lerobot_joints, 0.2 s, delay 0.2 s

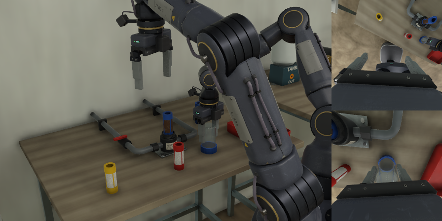R joints 12 35 26 100 -41 59 -133, 468 -180 58, 0 0 -100, -21 -98 0, 58. L joints -24 22 4 61 -20 106 24, 451 138 367, 0 0 -100, 0 -100 0, 110. Torso joints 464. Base. Camera -127 861 663, 55 -74 -39, -81 -59 -4
{"right_j1.pos": 12.3, "right_j2.pos": 34.8, "right_j3.pos": 26.2, "right_j4.pos": 100.4, "right_j5.pos": -41.1, "right_j6.pos": 59.1, "right_j7.pos": -132.6, "right_grip.pos": 53, "left_j1.pos": -24.1, "left_j2.pos": 21.9, "left_j3.pos": 4.0, "left_j4.pos": 61.4, "left_j5.pos": -19.9, "left_j6.pos": 105.5, "left_j7.pos": 24.1, "left_grip.pos": 100, "t1.pos": 464.4, "forward.pos": 0.0, "left.pos": 0.0, "turn_left.pos": 0.0}

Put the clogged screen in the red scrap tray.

{"right_j1.pos": 12.2, "right_j2.pos": 33.0, "right_j3.pos": 27.2, "right_j4.pos": 99.7, "right_j5.pos": -39.6, "right_j6.pos": 61.5, "right_j7.pos": -133.5, "right_grip.pos": 62, "left_j1.pos": -24.1, "left_j2.pos": 21.8, "left_j3.pos": 4.1, "left_j4.pos": 61.5, "left_j5.pos": -19.9, "left_j6.pos": 105.6, "left_j7.pos": 24.1, "left_grip.pos": 100, "t1.pos": 464.5, "forward.pos": -0.1, "left.pos": 0.0, "turn_left.pos": 0.0}
